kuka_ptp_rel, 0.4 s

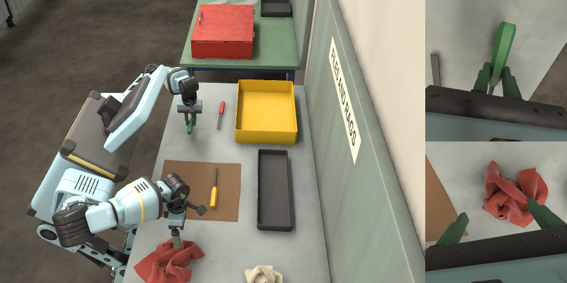R joints 12 129 35 115 126 -81 42, 435 -314 128, 0 0 -100, 0 -100 0, 110. L joints 125 79 -72 129 103 -105 -37, 379 360 55, -1 0 -100, -100 -2 1, 23. Torso joints 295. Base. Camera 650 -1172 1276, -8 75 -65, 100 9 -3

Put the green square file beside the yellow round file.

L: PTP_REL {A1 2.71, A2 -8.97, A3 -2.75, A4 -0.07, A5 0.74, A6 0.97, A7 9.03}
L: GRIP(17.2)
